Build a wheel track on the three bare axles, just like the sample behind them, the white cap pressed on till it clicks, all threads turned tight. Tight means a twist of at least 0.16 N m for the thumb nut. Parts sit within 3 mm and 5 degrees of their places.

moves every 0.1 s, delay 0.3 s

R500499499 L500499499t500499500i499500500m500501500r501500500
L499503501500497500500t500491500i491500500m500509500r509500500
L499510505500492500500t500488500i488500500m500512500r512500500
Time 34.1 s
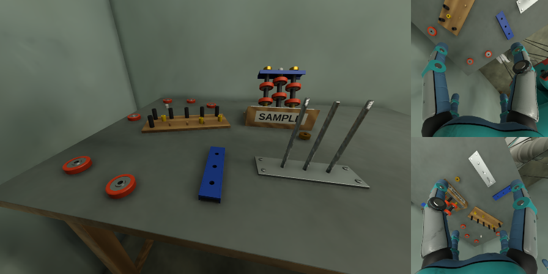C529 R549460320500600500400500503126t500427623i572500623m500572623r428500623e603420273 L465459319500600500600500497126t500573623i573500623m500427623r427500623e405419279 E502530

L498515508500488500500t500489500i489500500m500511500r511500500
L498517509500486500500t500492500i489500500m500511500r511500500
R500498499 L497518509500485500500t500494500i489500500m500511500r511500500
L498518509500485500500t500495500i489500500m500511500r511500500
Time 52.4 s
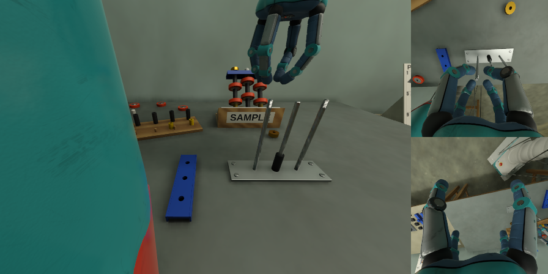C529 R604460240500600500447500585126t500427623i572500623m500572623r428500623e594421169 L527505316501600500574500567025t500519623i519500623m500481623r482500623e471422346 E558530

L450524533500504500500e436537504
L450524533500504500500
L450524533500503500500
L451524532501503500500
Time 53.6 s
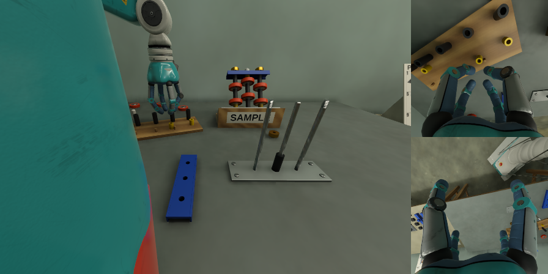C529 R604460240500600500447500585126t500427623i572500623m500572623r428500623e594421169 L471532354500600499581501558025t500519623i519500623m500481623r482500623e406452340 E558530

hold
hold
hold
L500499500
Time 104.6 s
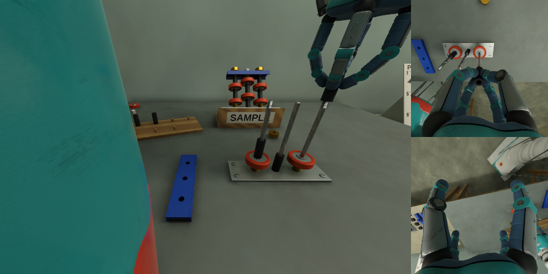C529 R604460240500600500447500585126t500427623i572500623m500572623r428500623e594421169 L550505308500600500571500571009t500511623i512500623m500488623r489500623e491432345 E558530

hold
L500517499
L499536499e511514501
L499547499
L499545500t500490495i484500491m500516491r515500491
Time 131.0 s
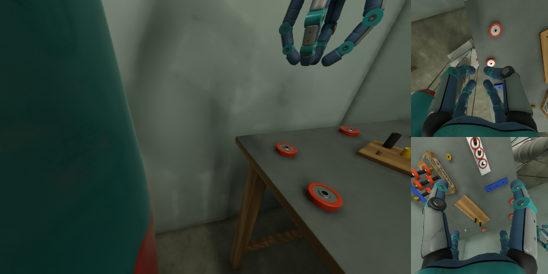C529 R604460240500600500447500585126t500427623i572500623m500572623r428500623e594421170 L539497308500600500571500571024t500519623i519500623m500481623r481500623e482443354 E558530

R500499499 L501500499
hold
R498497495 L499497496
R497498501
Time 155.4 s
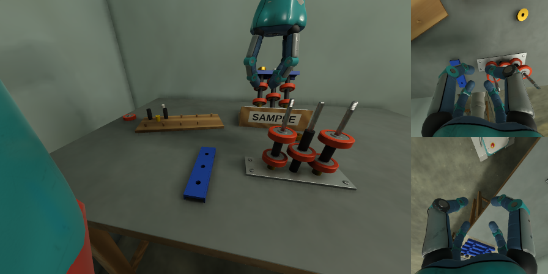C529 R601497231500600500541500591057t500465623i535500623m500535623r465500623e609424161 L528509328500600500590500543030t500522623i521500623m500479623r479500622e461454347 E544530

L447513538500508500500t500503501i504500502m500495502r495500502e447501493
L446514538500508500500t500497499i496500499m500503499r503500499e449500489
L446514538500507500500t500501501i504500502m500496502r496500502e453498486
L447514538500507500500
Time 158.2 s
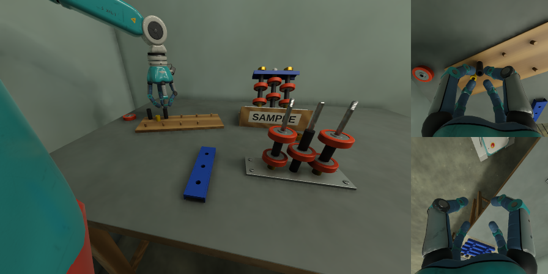C529 R601497231500600500541500591057t500465623i535500623m500535623r465500623e609424162 L462535378500600500589500546024t500519623i519500623m500481623r481500623e406457338 E544530

Lt500496500i495500500m500505500r506500500
Lt500496500i495500500m500505500r506500500
L500497500t500501500i499500499m500503500r501500499
L500487499t500495497i491500495m500507496r509500495
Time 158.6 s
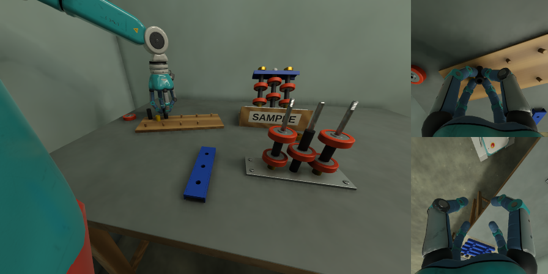C529 R601497231500600500541500591057t500465623i535500623m500535623r465500623e609424161 L462541378500600500585500553014t500514623i513500624m500486623r487500624e407460339 E544530

L502475498t500490494i484500490m500514491r517500490
L511464489t500486492i479500487m500519488r521500487e499487497
L521461479i480500488m500518489e502486498
L532464470500499500500
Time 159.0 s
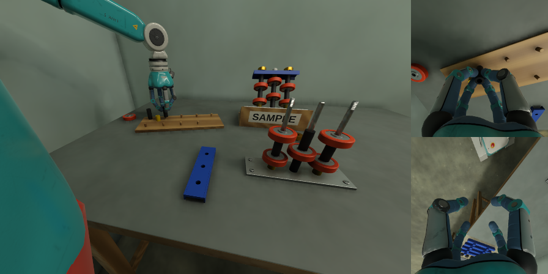C529 R601497231500600500541500591057t500465623i535500623m500535623r465500623e609424161 L462537378500600500585500553011t500513623i512500623m500488623r488500624e407459339 E544530

L538470464
L542475460
L544479459
L545481458500499500500
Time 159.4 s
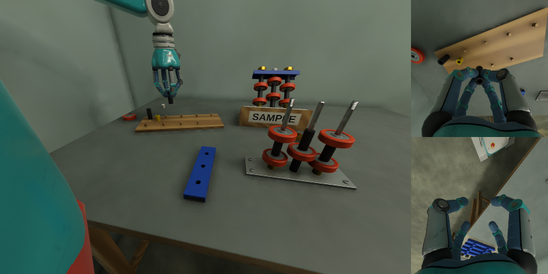C529 R601497231500600500541500591057t500465623i535500623m500535623r465500623e609424162 L473522368500600500584500554009t500512622i511500623m500489622r489500623e407454338 E544530

L544481458e537497513
L544481458e541496512
L544481459e546496510
L544482458500499500500e549495507
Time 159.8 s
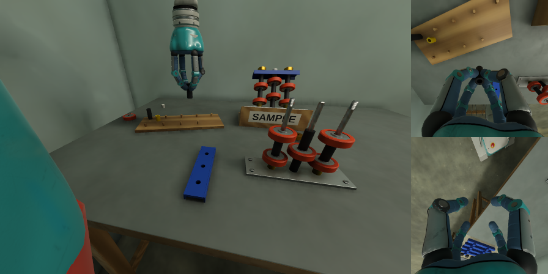C529 R601497231500600500541500591057t500465623i535500623m500535623r465500623e609424161 L492514351500600501584500555009t500512622i511500623m500489622r489500623e418454343 E544530

L544482458
L544482458
L543482459
L541485462
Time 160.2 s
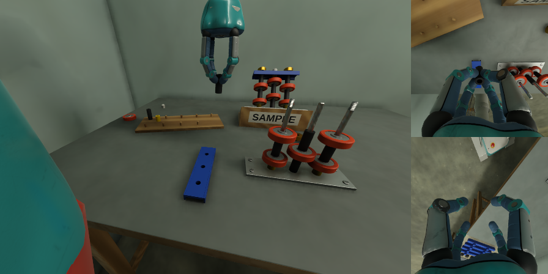C529 R601498231500600500541500591057t500465623i535500623m500535623r465500623e609424162 L509507335500600501583500555009t500512622i511500623m500489622r489500623e437452347 E544530

L536490466500499500500
L528496473
L519501480
L510505489
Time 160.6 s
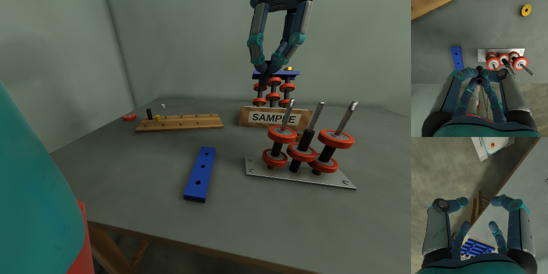C529 R601497231500600500541500591057t500465623i535500623m500535623r465500623e609424162 L529500316499600501583500556009t500512622i511500623m500489622r489500623e461449346 E544530

L504506496
L501504499499500499500
hold
hold
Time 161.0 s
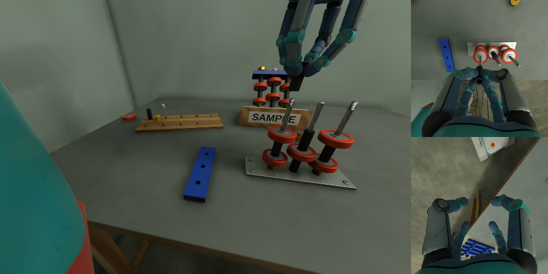C529 R601497231500600500541500591057t500465623i535500623m500535623r465500623e609424162 L537501309499600501583500556009t500512622i511500623m500489622r489500623e473449342 E544530

hold
hold
hold
L498499500
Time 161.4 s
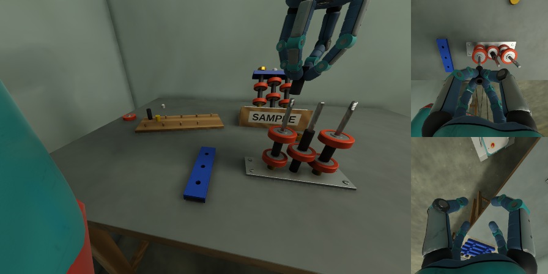C529 R601497231500600500541500591057t500465623i535500623m500535623r465500623e609424161 L537502309500600500583500556009t500512622i511500623m500489622r489500623e473450342 E544530

hold
hold
Li481501488r520501487
Li481501489r520501487
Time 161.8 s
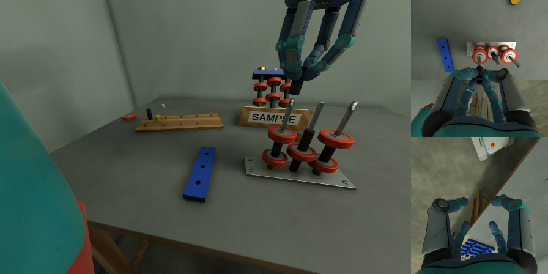C529 R601497231500600500541500591057t500465623i535500623m500535623r465500623e609424162 L537502309500600500583500556009t500512622i511500623m500489622r489500623e472450343 E544530

hold
L500500499i481501489r520501488
L501501499
L501503500i481501488r520501487
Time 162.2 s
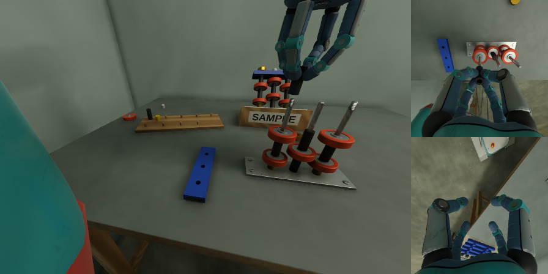C529 R601497231500600500541500591057t500465623i535500623m500535623r465500623e609424162 L537502309500600500583500556009t500512622i511500623m500489622r489500623e472450343 E544530

L500504500i481501488r520501487
L499505500i481501489r520501488
L499505499i481501489r520501488
L499503499i481501489r520501488
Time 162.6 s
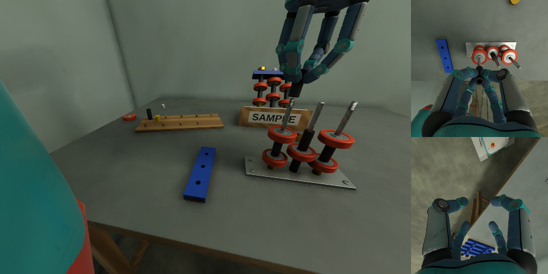C529 R601497231500600500541500591057t500465623i535500623m500535623r465500623e609424161 L537504309500600500583500556009t500512622i511500623m500489622r489500623e473450343 E544530

Li481501488r520501487
Li481501488r520501487
Li481502489r520502488
Li481502489r520502488
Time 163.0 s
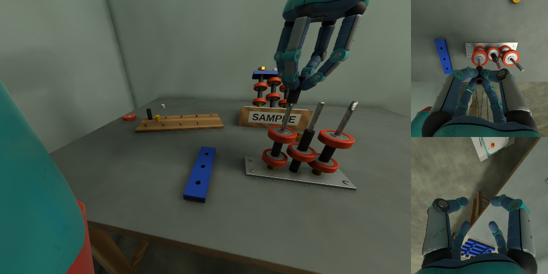C529 R601497231500600500541500591057t500465623i535500623m500535623r465500623e609424161 L537506309500600500583500556009t500512622i511500623m500489622r489500623e473452343 E544530

L500504499i481502489r520502488
L500513499i481502488r520502487
L499520499i481502488r520502487
L499522500t500488493i482502489m500517490r519502488
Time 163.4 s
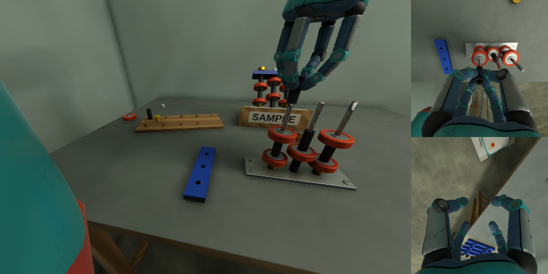C529 R601497231500600500541500591057t500465623i535500623m500535623r465500623e609424161 L537506309500600500583500556009t500512622i511500623m500489622r489500623e473452343 E544530

L499520500t500494497i491501496m500508496r510501495e501508501
L499515499t500501500i500500501m500499500r500500501
L500509499t500502500i502500500m500498500r499500500
L500504499t500503500i502500500m500498500r498500500
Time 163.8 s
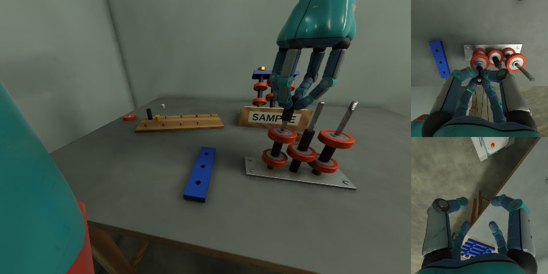C529 R601497231500600500541500591057t500465623i535500623m500535623r465500623e609424161 L537515309500600500583500556009t500512622i512500623m500489622r489500623e473456343 E544530

L500494499t500503500i503500499m500497500r497500499
L499482499t500504500i505500499m500495500r493500499
L498470501r494500499
L495463503t500502500r496500500
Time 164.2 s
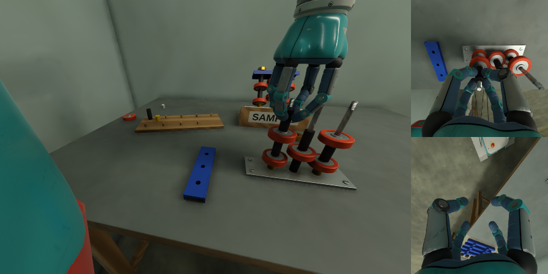C529 R601497231500600500541500591057t500465623i535500623m500535623r465500623e609424161 L537518309500600500583500556015t500515623i514500624m500486623r486500624e474458344 E544530

L486469510
L472482519t500501500m500499500
L460495528
L452504534
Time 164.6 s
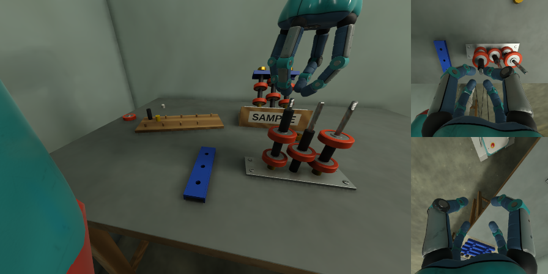C529 R601497231500600500541500591057t500465623i535500623m500535623r465500623e609424161 L536508310500600500583500556022t500518623i518500623m500482623r481500623e472452343 E544530

L449510536
L448513536
L448514536e440501495
L448515536
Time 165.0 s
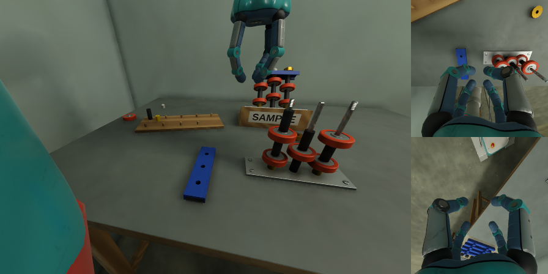C529 R601497231500600500541500591057t500465623i535500623m500535623r465500623e609424161 L518505323501600500583500556024t500519623i519500623m500481623r481500623e453451347 E544530

L449515536
L449515536
L449514536
L449514536
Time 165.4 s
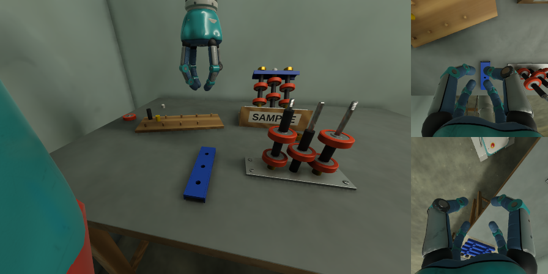C529 R601497231500600500541500591057t500465623i535500623m500535623r465500623e609424162 L496512339500600500583500556024t500519623i519500623m500481623r481500623e427452346 E544530

L449515536
L449515537
L450514536
L453513533
